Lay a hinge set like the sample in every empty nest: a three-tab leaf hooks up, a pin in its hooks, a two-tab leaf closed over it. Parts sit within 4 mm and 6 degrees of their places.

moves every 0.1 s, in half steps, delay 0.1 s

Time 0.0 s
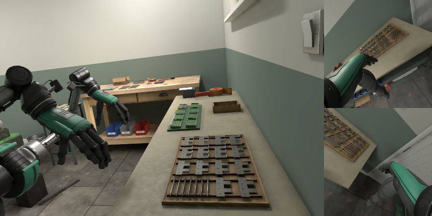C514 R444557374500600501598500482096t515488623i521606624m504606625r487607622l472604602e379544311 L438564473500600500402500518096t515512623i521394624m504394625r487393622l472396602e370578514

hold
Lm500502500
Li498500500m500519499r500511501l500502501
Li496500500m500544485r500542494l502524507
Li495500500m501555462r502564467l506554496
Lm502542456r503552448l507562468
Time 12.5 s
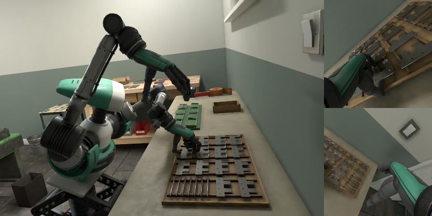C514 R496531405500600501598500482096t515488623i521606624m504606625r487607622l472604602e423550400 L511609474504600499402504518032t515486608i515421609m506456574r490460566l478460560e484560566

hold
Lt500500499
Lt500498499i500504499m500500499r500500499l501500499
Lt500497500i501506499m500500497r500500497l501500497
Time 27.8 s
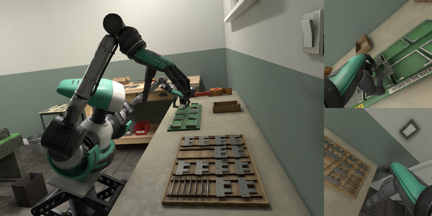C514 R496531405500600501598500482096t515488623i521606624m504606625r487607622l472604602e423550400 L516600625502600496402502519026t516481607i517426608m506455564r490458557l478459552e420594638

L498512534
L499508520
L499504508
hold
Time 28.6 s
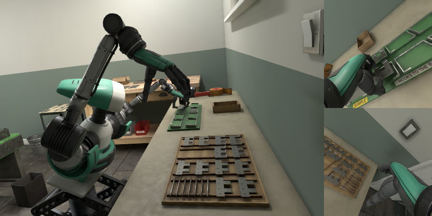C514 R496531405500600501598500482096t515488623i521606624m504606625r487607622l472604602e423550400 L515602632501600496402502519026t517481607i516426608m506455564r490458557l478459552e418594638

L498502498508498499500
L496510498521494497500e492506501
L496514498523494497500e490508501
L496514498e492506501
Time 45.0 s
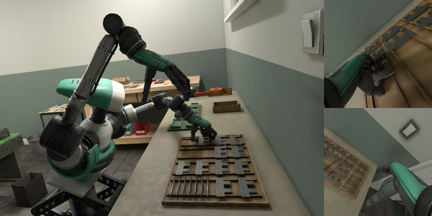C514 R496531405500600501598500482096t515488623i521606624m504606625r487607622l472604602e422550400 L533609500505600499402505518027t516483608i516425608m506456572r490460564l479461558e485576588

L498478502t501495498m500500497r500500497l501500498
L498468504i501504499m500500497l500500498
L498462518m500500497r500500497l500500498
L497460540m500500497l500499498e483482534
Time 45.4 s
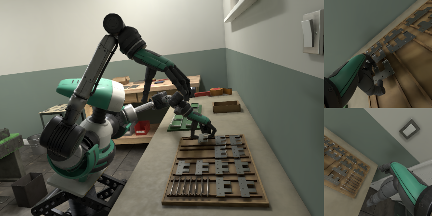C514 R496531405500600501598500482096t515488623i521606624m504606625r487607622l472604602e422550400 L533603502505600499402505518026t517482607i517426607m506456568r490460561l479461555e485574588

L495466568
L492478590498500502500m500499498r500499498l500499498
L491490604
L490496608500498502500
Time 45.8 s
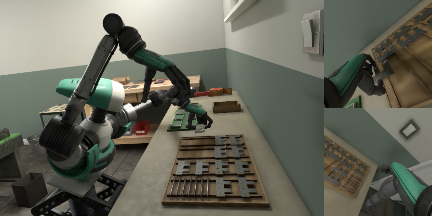C514 R496531405500600501598500482096t515488623i521606624m504606625r487607622l472604602e422550400 L531598516505600498402505518026t517482607i517426607m506456566r490460559l478460553e480573599

L490498608m500500499r500498499l500499499
L490498608500498502500e438516577
L490498608e432516572
L490498608499500504500e431518564
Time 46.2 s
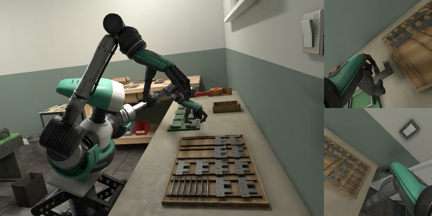C514 R496531405500600501598500482096t515488623i521606624m504606625r487607622l472604602e422550400 L529598542504600498401504516026t517482607i517426607m506456565r490458557l478459552e465579620

L491502600e432518556
L493504588500498502500
L494510574
L495514558
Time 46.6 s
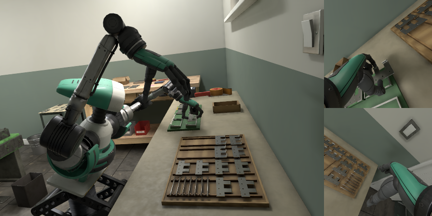C514 R496531405500600501598500482096t515488623i521606624m504606625r487607622l472604602e422550400 L527599560502600497401503516026t517482607i517426607m506456565r490458557l478459552e454582628

L497514542500500502500
L499510526
L498506514
hold
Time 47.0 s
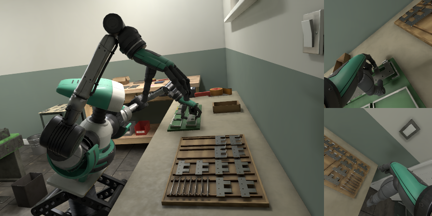C514 R496531405500600501598500482096t515488623i521606624m504606625r487607622l472604602e422550400 L526602568501600497401502516026t517482607i517426607m506456565r490458557l478459552e447584632

hold
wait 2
L501506496
L501512494
L501514496
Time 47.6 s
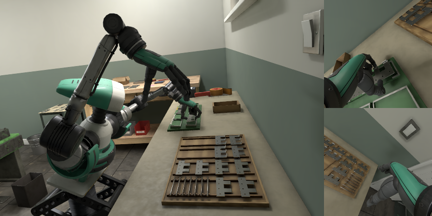C514 R496531405500600501598500482096t515488623i521606624m504606625r487607622l472604602e422550400 L526603568501600497401502516026t517482607i517426607m506456565r490458557l478459552e446584632

L500512498
L498510500
L498506500
L500504500
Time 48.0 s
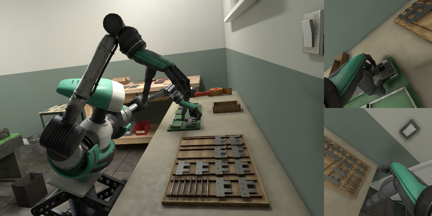C514 R496531405500600501598500482096t515488623i521606624m504606625r487607622l472604602e422550400 L526606567501600497401502516026t517482607i517426607m506456565r490458557l478459552e446585632

L500502500
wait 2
Lt500497499
Lt500499500i500501500
Lt500501500i500499500
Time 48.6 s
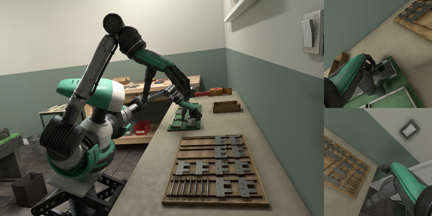C514 R496531405500600501598500482096t515488623i521606624m504606625r487607622l472604602e422550400 L526606567501600497401502516026t517482607i517426608m506456565r490458557l478459552e446585632

hold
Lt500502500i500498500
Lt499504502i499496501m500500501r500500501l500500501
Li499495502m500501505r500501504l500500503
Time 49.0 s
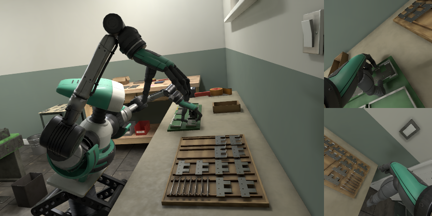C514 R496531405500600501598500482096t515488623i521606624m504606625r487607622l472604602e422550400 L526606567501600497401502516030t516484608i517424608m506456565r490458557l478459552e446585632

Lm500500506
Lm500500506r500500504l500500503
L500494500m500500504r500500502
L500488500r500500502l500500502
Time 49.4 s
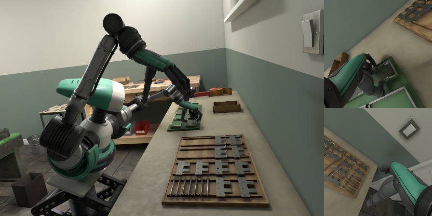C514 R496531405500600501598500482096t515488623i521606624m504606625r487607622l472604602e422550400 L526606567501600497401502516033t516486609i516420610m506456572r490458562l478459555e446585632

L500476498r500500502
L503466492m500500501
L510464473m500500501r500501503l501502502
L516470452m500500501l501502502
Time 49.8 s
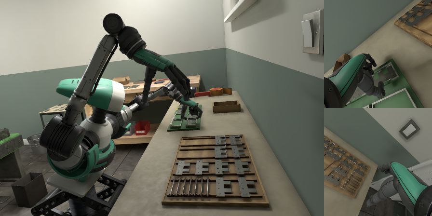C514 R496531405500600501598500482096t515488623i521606624m504606625r487607622l472604602e422550400 L527600565501600497401502516033t516486609i516420610m506456573r490459564l478459557e450583630

L523478428500502498500m500500501r500501501l500500501
L530488411r500501501l500500501e569476450
L533496403e570476443
L533498403500500498500l501501501e567476436
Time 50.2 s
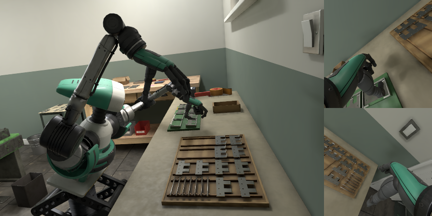C514 R496531405500600501598500482096t515488623i521606624m504606625r487607622l472604602e423550400 L534597547502600497401502517033t516486609i516420610m506456574r490460566l478460559e464579620

L530500405
L530498405501500496500
L531500403
L533500403
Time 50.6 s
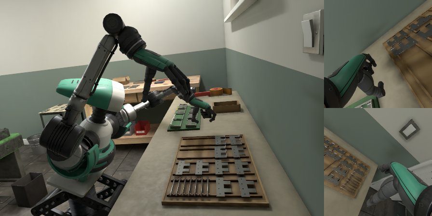C514 R496531405500600501598500482096t515488623i521606624m504606625r487607622l472604602e422550400 L541597527503600498401503517033t516486609i516420610m506456574r490460566l479461559e477575605

L532502405500502498500
L530502407e535482414
L527508417501500496500
L523514428
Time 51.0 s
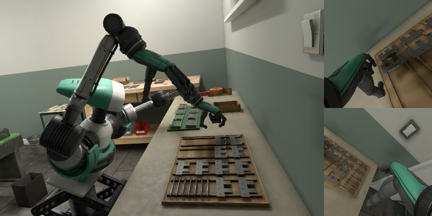C514 R496531405500600501598500482096t515488623i521606624m504606625r487607622l472604602e422550400 L547597509503600499402503518033t516486609i516420610m506456574r490460566l479461559e484573591

L517524446
L513524459
L509520475500502498500
L504514486
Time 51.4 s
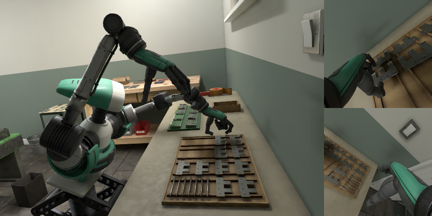C514 R496531405500600501598500482096t515488623i521606624m504606625r487607622l472604602e422550400 L551603498504600499402505518033t516486609i516420610m506456574r490460567l479461559e488574579

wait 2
L500498500
hold
L500502500
L500510502
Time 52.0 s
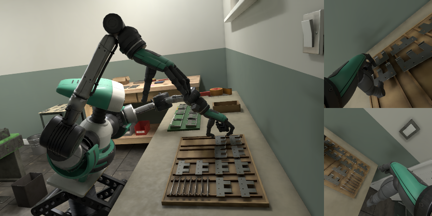C514 R496531405500600501598500482096t515488623i521606624m504606625r487607622l472604602e422550400 L551603497505600499402505518033t516486609i516420610m506456574r490460566l479461559e488575578

L499520504
L500522502
L500518500
L498512500
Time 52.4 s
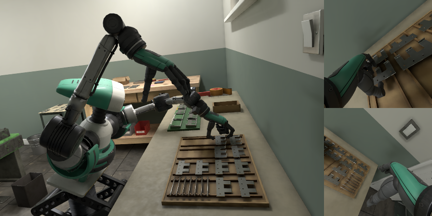C514 R496531405500600501598500482096t515488623i521606624m504606625r487607622l472604602e422550400 L551607498505600499402505518033t516486609i516420610m506456574r490460566l479461559e488576579

L498506500
hold
hold
Lt501495497i501505498
hold
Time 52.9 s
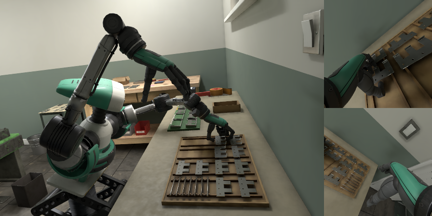C514 R496531405500600501598500482096t515488623i521606624m504606625r487607622l472604602e422550400 L551609498505600499402505518033t516486609i516420610m506456574r490460566l479461559e488577579

hold
Lt500497499
Li500503499r500499499
Lt500496499i500505498m500500497r500500497l500500497
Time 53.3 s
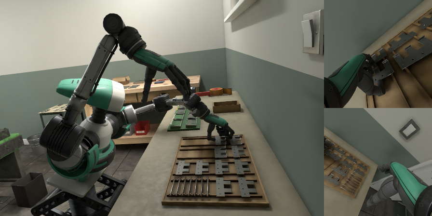C514 R496531405500600501598500482096t515488623i521606624m504606625r487607622l472604602e422550400 L551609498505600499402505518027t517482606i517424608m506456574r490460566l479461559e488577579

L500496500
L500490500i500504499m500500497r500500497
L500480502m500500497r500500497l501499498
L498468504m500500497r500500497l501499498e496482501
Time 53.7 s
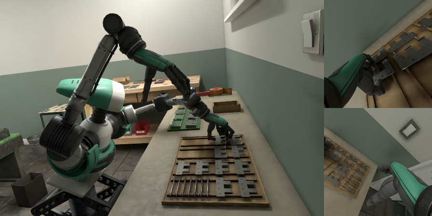C514 R496531405500600501598500482096t515488623i521606624m504606625r487607622l472604602e422550400 L551608498505600499402505518025t517481606i516425607m506456571r490460563l479461557e488576579

L492462517m500500497r500500497l500499498e492478515
L485460536
L478468562m500500497r500499498l500500498
L469478583
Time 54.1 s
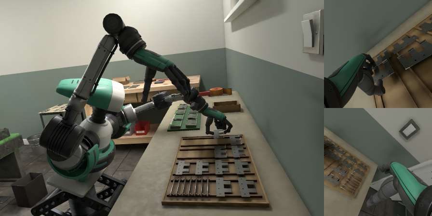C514 R496531405500600501598500482096t515488623i521606624m504606625r487607622l472604602e422550400 L549600503505600499402505518025t517481607i516425607m506456567r491460560l479460554e486573585

L463488596
L461494600500500502500m500499498r499499499l500499499
L461500600e452508589
L461500600500500502500
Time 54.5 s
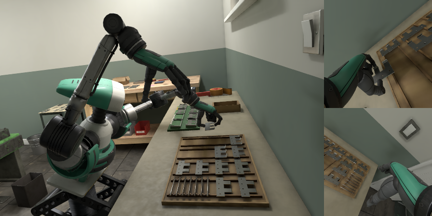C514 R496531405500600501598500482096t515488623i521606624m504606625r487607622l472604602e422550400 L542598520505600499402505518026t517481607i516425607m506456565r490459559l479460553e480575600

L463498600500498502500r500499499
L463498600499498504500
L461500598
L461500598
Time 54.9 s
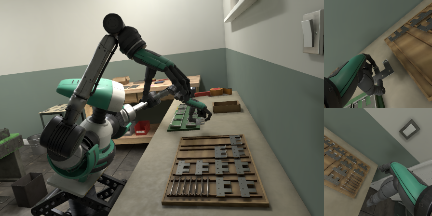C514 R496531405500600501598500482096t515488623i521606624m504606625r487607622l472604602e422550400 L534598541504600498402505517026t517481607i516425607m506455564r490458558l478459552e467578617

L463500600500500502500
L463498600
L463498598
L463498598500500502500
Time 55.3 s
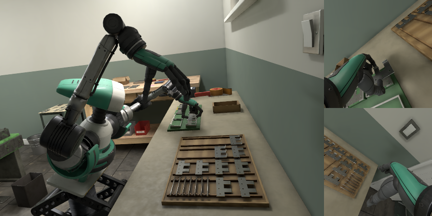C514 R496531405500600501598500482096t515488623i521606624m504606625r487607622l472604602e423550400 L525598564504600497402504517026t517481607i516425607m506455564r490458558l478459552e446584632

L463500598
L463500598500498502500
L464500592
L469504581500500502500e436520512
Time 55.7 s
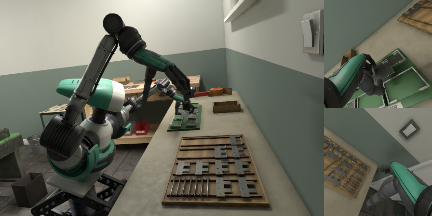C514 R496531405500600501598500482096t515488623i521606624m504606625r487607622l472604602e423550400 L517598585503600497401503517026t517481607i516425607m506455564r490458558l478459552e427588637

L475510567e449520505
L481514552500500502500e459516503
L485514538
L491510525
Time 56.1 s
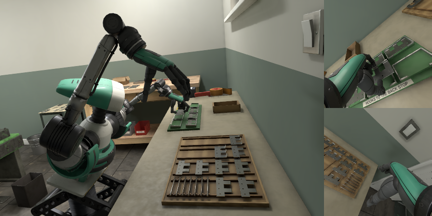C514 R496531405500600501598500482096t515488623i521606624m504606625r487607622l472604602e422550400 L511601599502600496401502517026t517481607i516425607m506455564r490458558l478459552e418591638

L496506514500498502500
hold
hold
hold
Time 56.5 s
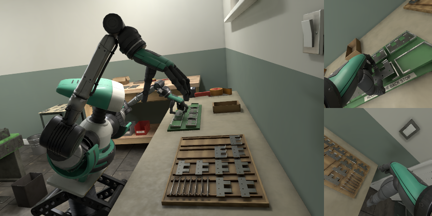C514 R496531405500600501598500482096t515488623i521606624m504606625r487607622l472604602e422550400 L510602601501600496401502516026t517481607i516425607m506455564r490458558l478459552e417592638

L496506501502502500500
L494514503
L496516503500502500500
L498514502
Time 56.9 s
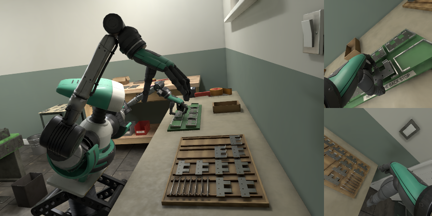C514 R496531405500600501598500482096t515488623i521606624m504606625r487607622l472604602e422550400 L510605602501600497401501517026t517481607i516425607m506455564r490458558l478459552e415592638

L498510500
L500506498
L500504500
L500504500
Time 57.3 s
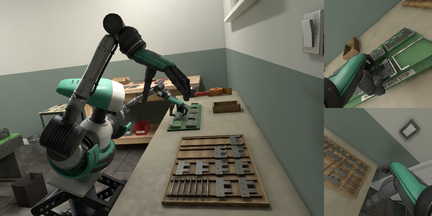C514 R496531405500600501598500482096t515488623i521606624m504606625r487607622l472604602e422550400 L510606601501600497402501517026t517481607i516425607m506455564r490458558l478459552e414592638

hold
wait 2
Lt499498500i500502500
Lt499500500i500501500
Lt499501500i500499500
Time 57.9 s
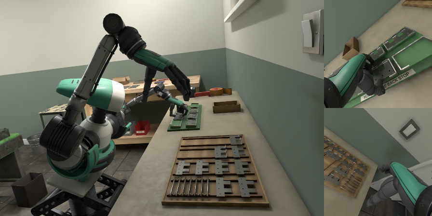C514 R496531405500600501598500482096t515488623i521606624m504606625r487607622l472604602e422550400 L510607601501600497402501517026t516481607i516425607m506455564r490458558l478459552e414592638

Lt500502500i500498500
Lt500502500i500497500
Lt500504502i499497502m500501502r500501502l500501501
Li499497502m500501505r500502503l500502503
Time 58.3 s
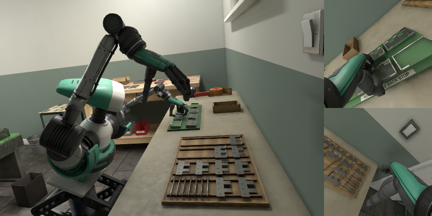C514 R496531405500600501598500482096t515488623i521606624m504606625r487607622l472604602e422550400 L510607601501600497402501517030t516483607i516423607m506455564r490458558l478459552e414592638

Lm500501507r500503504
L500498500i500499501r500501503l501502503
L500492500l501500502
L500482498r500499501
